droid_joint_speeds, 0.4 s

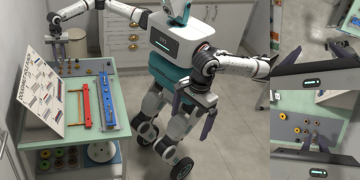R joints 112 62 -122 73 -77 82 -57, 500 -493 77, 0 0 -100, 89 -45 0, 30. L joints 148 59 -130 80 114 -108 14, 430 449 300, 0 0 -100, 0 -100 0, 128. Torso joints 297. Base. Camera 998 816 972, -50 -59 -64, -79 61 6

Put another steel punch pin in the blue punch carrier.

[-0.10, 0.00, 0.00, 0.00, -0.01, -0.11, 0.00, 0.77, 0.00, 0.00, 0.00, 0.00, 0.00, 0.00, 0.00, 0.00, 0.000, 0.000, 0.000, 0.000]
